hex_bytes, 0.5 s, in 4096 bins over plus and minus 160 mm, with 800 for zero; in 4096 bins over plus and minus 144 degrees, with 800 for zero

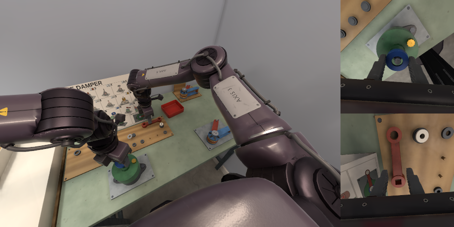R -130 524 448, 0 100 0, 45 0 -89, 35. L -180 420 160, 0 100 0, 95 0 -32, 43. Base. Camera 571, 0 73 69, 100 0 0

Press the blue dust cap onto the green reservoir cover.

800800800800800800AEB7F47FF84A800800800B27800800800
